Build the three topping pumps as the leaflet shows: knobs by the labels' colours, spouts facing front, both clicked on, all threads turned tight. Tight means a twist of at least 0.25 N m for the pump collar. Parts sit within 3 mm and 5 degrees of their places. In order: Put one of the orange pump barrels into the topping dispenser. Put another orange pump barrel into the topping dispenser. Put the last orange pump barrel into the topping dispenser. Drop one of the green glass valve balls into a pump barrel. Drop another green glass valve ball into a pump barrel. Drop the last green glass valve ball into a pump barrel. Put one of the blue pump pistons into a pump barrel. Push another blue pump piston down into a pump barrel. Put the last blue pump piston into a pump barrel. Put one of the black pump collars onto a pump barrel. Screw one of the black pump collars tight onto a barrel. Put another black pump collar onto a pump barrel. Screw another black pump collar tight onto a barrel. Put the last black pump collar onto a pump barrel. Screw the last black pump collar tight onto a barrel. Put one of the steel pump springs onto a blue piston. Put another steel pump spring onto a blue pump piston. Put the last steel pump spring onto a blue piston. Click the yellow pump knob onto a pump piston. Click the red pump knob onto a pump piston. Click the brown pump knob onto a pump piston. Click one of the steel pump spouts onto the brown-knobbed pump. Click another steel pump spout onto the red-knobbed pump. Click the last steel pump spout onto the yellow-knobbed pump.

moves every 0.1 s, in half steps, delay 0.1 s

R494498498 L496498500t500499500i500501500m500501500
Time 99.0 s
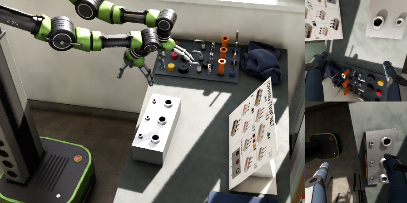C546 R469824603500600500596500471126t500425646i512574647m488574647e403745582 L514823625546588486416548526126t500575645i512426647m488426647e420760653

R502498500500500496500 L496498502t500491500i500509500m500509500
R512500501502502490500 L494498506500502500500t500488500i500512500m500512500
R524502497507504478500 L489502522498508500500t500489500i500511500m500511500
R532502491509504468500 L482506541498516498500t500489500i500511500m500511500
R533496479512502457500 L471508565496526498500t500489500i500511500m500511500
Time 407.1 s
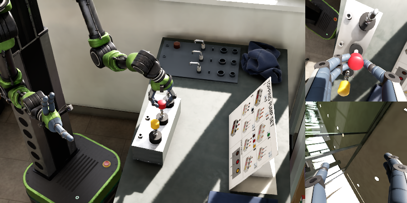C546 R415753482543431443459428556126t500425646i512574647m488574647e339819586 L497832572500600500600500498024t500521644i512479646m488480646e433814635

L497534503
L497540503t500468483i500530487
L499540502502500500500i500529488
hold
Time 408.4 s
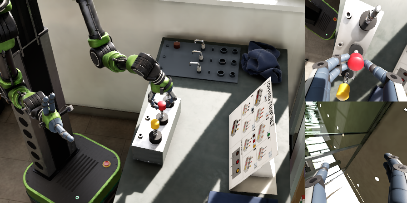C546 R416753482544431442459428556126t500425646i512574647m488574647e339819586 L497833572500600500600500498030t500524643i512476645m488478645e432814635

L509448588500484500500t500511502i500490501m500488501
L514472620500476500500t500507502i500493501
L516494638500472500500m500497500
L518512644500470500500i500499500
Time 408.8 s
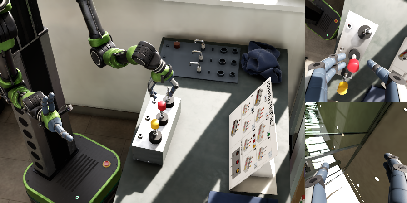C546 R415753482543431443458428556126t500425646i512574647m488574647e339819586 L498825583500600500600500504050t500535645i512467646m488467646e433815638

L516520646500468500500
L518524646500466500500
L518526646502464500500
L518526646502462500500
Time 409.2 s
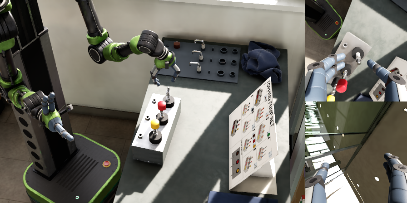C546 R415753482543431443459428556126t500425646i512574647m488574647e339819586 L502828605500600499598500521051t500535646i512466647m488466646e428818648

L516528644502462500500
L516530644502460500500
L516532644502460500500
L518532644502460500500
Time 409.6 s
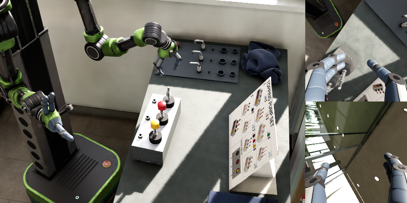C546 R415753482543431443459428556126t500425646i512574647m488574647e339819586 L505832628500600499591500541051t500535646i512466647m488466646e423820656

L517534642502458500500
L517536642502458500500
L515540642500458500500
L515542642502460500500
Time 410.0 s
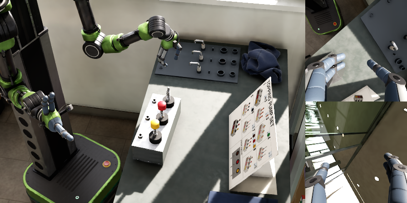C546 R415753482543431443459428556126t500425646i512574647m488574647e339819586 L508838651500600500579500561051t500535646i512466647m488466646e420821661

L517542640502460500500
L517544640502462500500
L516544638502462500500
L516546638502464500500
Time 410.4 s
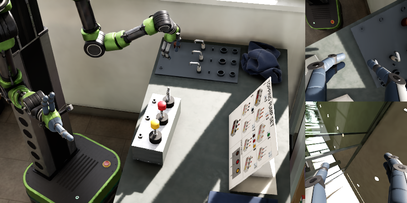C546 R415753482543431443459428556126t500425646i512574647m488574647e339819586 L511845673500600499564501577051t500535646i512466647m488466646e420821663

L516548638501466498500
L516550638501466498500
L516550638502468500500
L516550638502468500500
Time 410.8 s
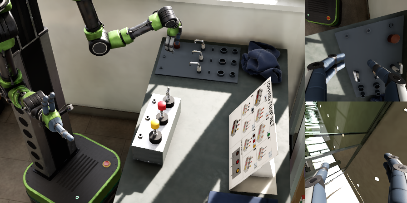C546 R415753482544431443459428556126t500425646i512574647m488574647e339819586 L514852695500600499548501588051t500535646i512466647m488466646e424820665

L518548637502470500500
L518550637502472500500
L517550632502476500500
L512550610502480500500
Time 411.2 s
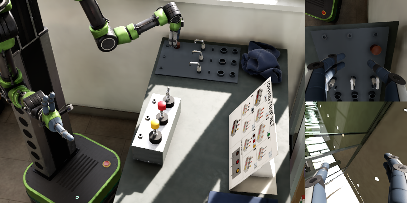C546 R416753482544431443459428556126t500425646i512574647m488574647e339819586 L517861717500600499532501595051t500535646i512466647m488466646e432818671

L507546581501486498500
L503534547
hold
L499506506502498500500
